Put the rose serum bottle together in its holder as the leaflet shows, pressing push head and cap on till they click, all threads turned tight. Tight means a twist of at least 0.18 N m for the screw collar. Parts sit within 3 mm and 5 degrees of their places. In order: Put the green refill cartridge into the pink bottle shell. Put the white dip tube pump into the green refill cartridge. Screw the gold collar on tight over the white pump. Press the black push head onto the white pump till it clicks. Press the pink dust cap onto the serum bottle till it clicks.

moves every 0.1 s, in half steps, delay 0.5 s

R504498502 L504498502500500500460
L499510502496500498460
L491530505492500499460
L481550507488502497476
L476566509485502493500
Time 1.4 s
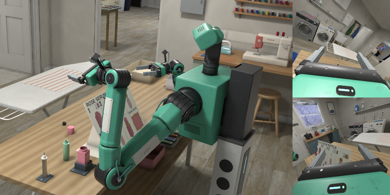C523 R506659731406507467468504594110e592740761 L445619599426507567560460570110e484706548

L474578510481502494500
L473590512477504492500
L472596514475504491500
L474598514475502491500
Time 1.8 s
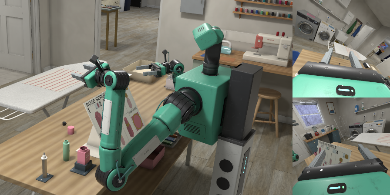C523 R506659731406507467468505594110e592740761 L442626600427512567560463571050e486710550

L478598514475502491500
L484600515474502490500
L488600517474502490500
L494600517474504490500
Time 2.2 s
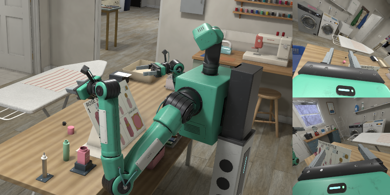C523 R506659731406507467468505594110e592740761 L436646603430527566560472575050e493720551

L504600520474504490500e541522497
L512600521474502490500
L525594522475502491500
L538588524475504491500
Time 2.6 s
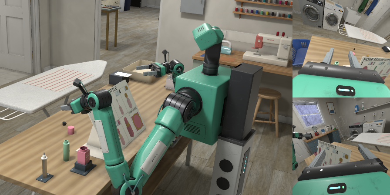C523 R506659731406507467468504594110e592740761 L431669606434545560559482579050e503727551

L536578523482504492500
L524566520487502494500
L510552518493500497500
L499540513
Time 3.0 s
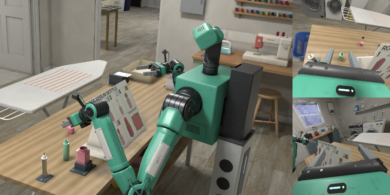C523 R506659731406507467468504594110e592740761 L433691611439560551560494580050e513731549

L495524506
hold
R503498499
hold
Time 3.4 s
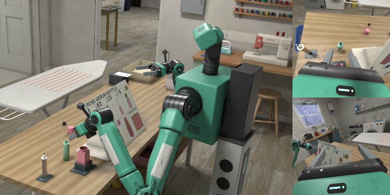C523 R506659731406507467468504594110e592740761 L438707615442568545561500579050e521734548

hold
hold
hold
hold
L504496500
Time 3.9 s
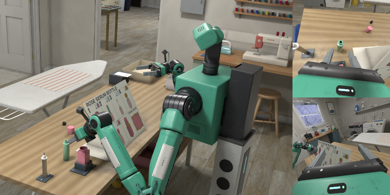C523 R506659731406507467468505594110e592740761 L437710616443568545561499579050e522735549

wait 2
L501498503
L490502508
L476508515
L466512522
L464512526e468502518
L467510525e469502521
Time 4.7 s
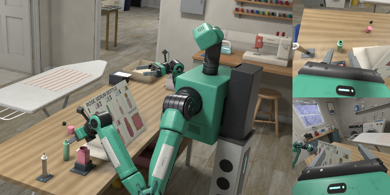C523 R506659731406507467468505594110e592740761 L437710616443568545561499579050e522735549

L472508523
L484506515
L496506505
L502502501
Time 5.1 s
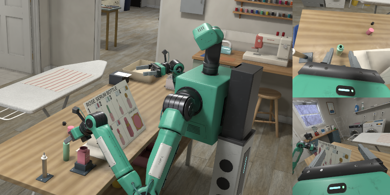C523 R506659731406507467468505595110e592740761 L430713620443569545561499579050e517735551

L502500501
L502498501498500499464
hold
hold
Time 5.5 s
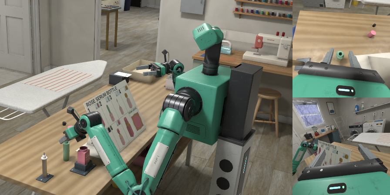C523 R506659731406507467468505594110e592740761 L426715624443568545561499579050e514735554

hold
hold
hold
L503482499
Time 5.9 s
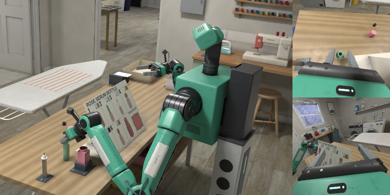C523 R506659731406507467468505594110e592740761 L425715624443569545561500579018e513735554

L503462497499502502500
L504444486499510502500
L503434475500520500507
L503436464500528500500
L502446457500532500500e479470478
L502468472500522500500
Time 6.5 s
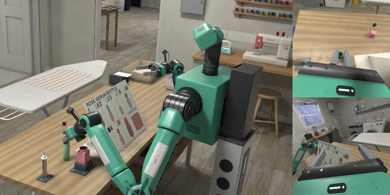C523 R506659731406507467468505594110e592740761 L426713624443569545562500579017e511733553

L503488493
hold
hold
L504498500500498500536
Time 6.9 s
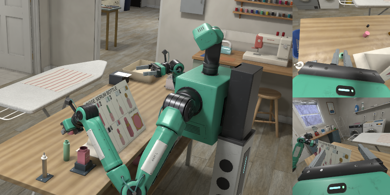C523 R506659731406507467468505594110e592740761 L426700617451569553574500567015e505726547

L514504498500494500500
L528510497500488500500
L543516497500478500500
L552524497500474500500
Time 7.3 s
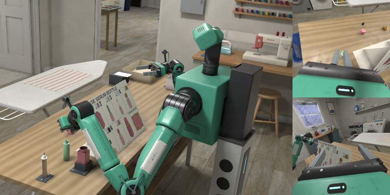C523 R506659731406507467468505594110e592740761 L426697615455569557578500562015e505725547

L543534502500476500500
L526540505500482500500
L508538506500490500500
L498528505
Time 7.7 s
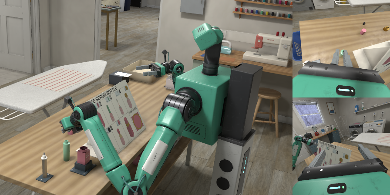C523 R506659731406507467468505594110e592740761 L430699614451569553573500568015e510729547

L498514504
hold
hold
hold
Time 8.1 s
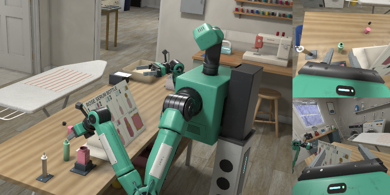C523 R506659731406507467468505594110e592740761 L437707615443569545562500579051e520735549

L502498501
hold
hold
L490504508
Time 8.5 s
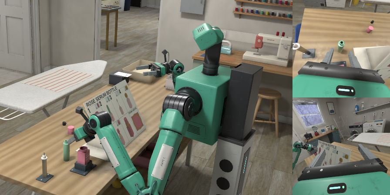C523 R506659731406507467468505594110e592740761 L436710615443569544561500579051e522736550

L477510518
L470512524e476504520
L468512527
L468510527
L472510523
L485508513
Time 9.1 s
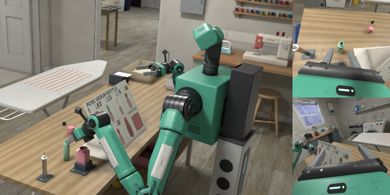C523 R506659731406507467468504594110e592740761 L433712617443569544561500579051e519735551

L498506505502500501500
L502502501
hold
hold
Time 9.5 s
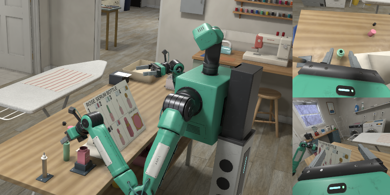C523 R506659731406507467468505594110e592740761 L426715623443569544561500579051e514736554

L502498501500500500461
hold
hold
L503498499
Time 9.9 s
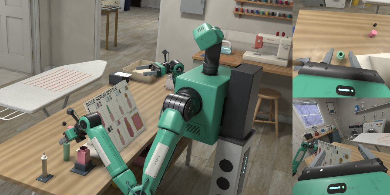C523 R506659731406507467468504594110e592740761 L425716624443569545561499579051e514736555

hold
hold
hold
hold
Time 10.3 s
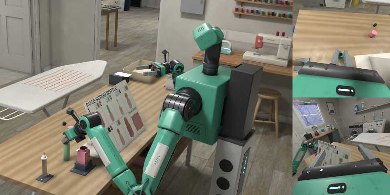C523 R506659731406507467468505594110e592740761 L425716624443569545561499579017e514736555

L503482499
L503462497499502502500
L504442486499512502500
L503432475500520500500
L503436464500528500500e469466477
L504448458500532500500
L503452455500534500500
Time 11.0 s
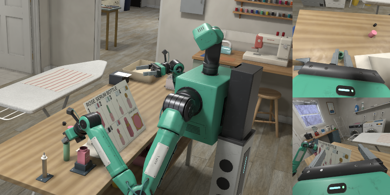C523 R506659731406507467468505594110e592740761 L425714623443569545561500579017e512735554

L503452455500534500500
L505452456500534500500
L505452456500534500500
L505452454500534500500e482444461
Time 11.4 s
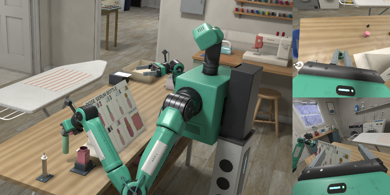C523 R506659731406507467468505594110e592740761 L426701617451569554574500567017e506727549

L506458457500532500500e493432447
L506480468499522502500e504450458
L504502482499512502500e508478477
L502508495500506500500e506494492
